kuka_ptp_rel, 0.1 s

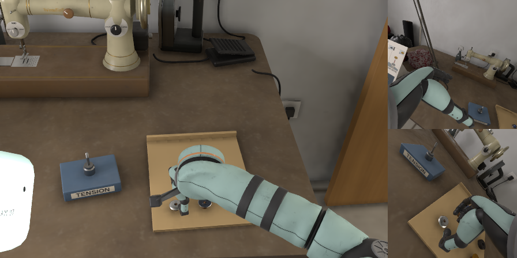R joints 51 73 -36 118 74 -81 74, 554 -268 803, 0 0 -100, 100 10 0, 22, tips 13 15 90, 13 63 91, 5 37 62. L joints 104 67 -45 140 104 -121 -165, 478 81 1089, 48 -67 -57, -77 -64 10, 81, tips 13 10 103, 18 -89 104, 3 -89 105. Torso joints 131. Base. Camera -40 -180 1511, 75 -14 -65, -15 -99 4

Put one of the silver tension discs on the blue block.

R: PTP_REL {A1 -0.19, A2 -0.54, A3 -0.22, A4 -0.51, A5 -0.67, A6 0.32, A7 -0.28}
R: GRIP(22.5)
